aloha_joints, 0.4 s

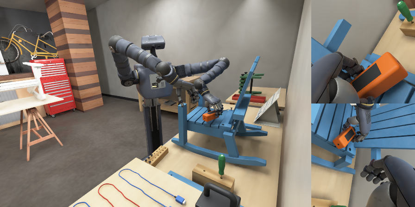R joints 136 14 -142 94 3 27 83, 558 9 412, 40 7 -92, -18 98 0, 63, tips 15 8 124, 21 86 125, 4 86 125, -12 87 122, -26 82 111. L joints 107 56 -124 133 37 -76 93, 478 242 274, 10 16 -98, -99 -10 -12, 36, tips 16 -23 124, 21 -74 125, 4 -74 125, -13 -74 121, -27 -71 109. Torso joints 719. Base. Camera 1236 -391 664, -91 29 -30, 33 94 -7
[1.868, 0.981, -2.159, 2.328, 0.652, -1.333, 1.627, 0.38, 0.016, -0.023, 0.124, 0.021, -0.074, 0.125, 0.004, -0.074, 0.125, -0.013, -0.074, 0.121, -0.027, -0.071, 0.109, 2.365, 0.237, -2.485, 1.645, 0.057, 0.469, 1.445, 0.65, 0.015, 0.008, 0.124, 0.021, 0.086, 0.125, 0.004, 0.086, 0.125, -0.012, 0.087, 0.122, -0.026, 0.082, 0.111, 0.719, 0.000, 0.000, 0.000]

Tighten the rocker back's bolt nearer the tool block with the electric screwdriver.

[1.840, 1.132, -2.133, 2.381, 0.593, -1.107, 1.322, 0.22, 0.017, -0.054, 0.113, 0.021, -0.057, 0.121, 0.004, -0.065, 0.123, -0.013, -0.070, 0.120, -0.027, -0.072, 0.109, 2.368, 0.236, -2.485, 1.646, 0.057, 0.469, 1.447, 0.65, 0.015, 0.008, 0.124, 0.021, 0.085, 0.125, 0.004, 0.086, 0.125, -0.012, 0.087, 0.122, -0.026, 0.086, 0.110, 0.719, 0.000, 0.000, 0.000]
